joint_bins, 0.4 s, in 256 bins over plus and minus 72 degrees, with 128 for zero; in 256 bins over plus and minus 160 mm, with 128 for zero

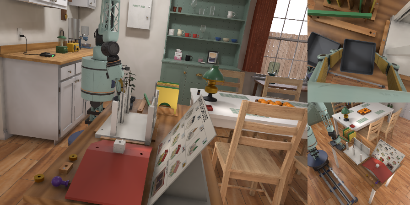R joints 71 46 122 66 19 -142, 340 -593 42, 31 3 -95, 12 -99 0, 127. Torso joints 163. Base. Camera 594 -2062 496, -4 96 -28, 99 8 11

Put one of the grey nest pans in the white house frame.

128 114 127 98 136 160 177 128 128 128 128
